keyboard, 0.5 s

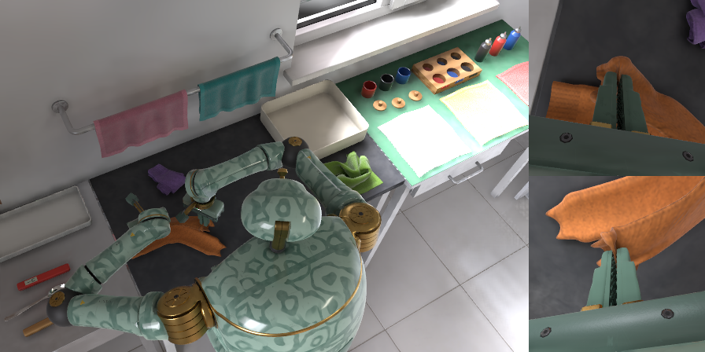R -95 1372 750, 0 100 -1, -90 1 44, 3. L -274 1370 742, -29 82 49, 86 0 52, 4. Base. Camera 1451, 5 83 56, 100 -6 0

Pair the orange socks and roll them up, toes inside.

R> a3 f26 s17 x2 L> a3 f27 s17 x2
